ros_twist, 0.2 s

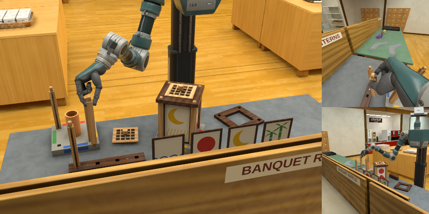R 543 -516 250, 59 -5 -81, -1 -100 5, 6, tips 16 30 124, 16 58 125, 7 45 63, -11 43 56, -22 42 51. Base. Camera 1522 -503 800, -83 20 -51, 23 97 0

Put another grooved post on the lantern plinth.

twist: {linear: {x: -0.032, y: -0.057, z: -0.003}, angular: {x: 0.02, y: 0.01, z: -0.71}}
gripper: {position: 0.000}
thumb: {thumb_x: 0.000, thumb_y: 0.000, thumb_z: 0.000}
index: {index_x: 0.000, index_y: 0.000, index_z: 0.000}
middle: {middle_x: 0.000, middle_y: 0.000, middle_z: 0.000}
ring: {ring_x: 0.000, ring_y: 0.000, ring_z: 0.000}
little: {little_x: 0.000, little_y: 0.000, little_z: 0.000}
cmd_vel: {linear: {x: 0.000, y: 0.000}, angular: {z: 0.00}}
